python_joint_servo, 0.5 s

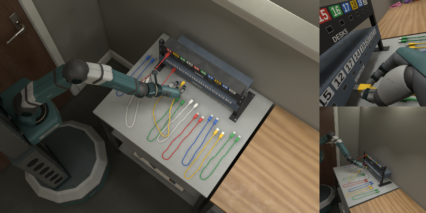R joints 31 46 97 -27 71, 695 -345 898, 83 16 -53, 16 -99 -4, 2, tips 16 35 124, 16 59 126, 7 45 63. Torso joints 573. Base. Camera 111 -866 2480, 25 29 -92, 75 -67 -1
arm.servo_j([0.549, 0.806, 1.699, -0.471, 1.244])
arm.gripper.move(0.002)
arm.move_thumb(0.016, 0.035, 0.124)
arm.move_index(0.016, 0.059, 0.126)
arm.move_middle(0.007, 0.045, 0.063)
torso.move(0.573)
base.move(0.000, 0.000, 0.000)

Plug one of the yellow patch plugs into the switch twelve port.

arm.servo_j([0.540, 0.823, 1.663, -0.450, 1.245])
arm.gripper.move(0.001)
arm.move_thumb(0.017, 0.044, 0.122)
arm.move_index(0.017, 0.050, 0.123)
